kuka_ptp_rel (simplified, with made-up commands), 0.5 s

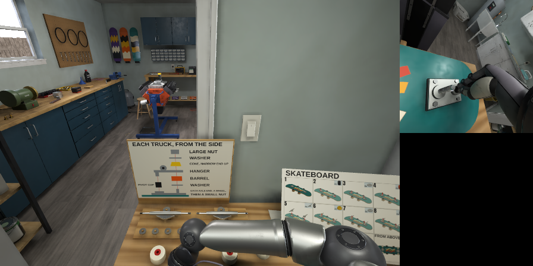R joints 94 26 74 104 -54 -59 -72, 349 71 100, 2 0 -100, -71 71 -1, 0, tips 13 34 104, 20 40 105, 5 40 105, -8 34 51. Torso joints 788. Base. Head 0 25. Camera 140 -2 674, 90 0 -43, 0 -100 0

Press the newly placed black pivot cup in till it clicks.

PTP_REL {A1 2.38, A2 0.58, A3 1.14, A4 1.13, A5 1.73, A6 -1.32, A7 1.13}
SET_thumb({thumb_x 0.9, thumb_y 3.1, thumb_z -1.5})
SET_index({index_x -0.5, index_y -1.4, index_z -0.8})
SET_middle({middle_x 0.5, middle_y -1.3, middle_z -1.1})
SET_ring({ring_x 0.0, ring_y 1.1, ring_z -2.0})
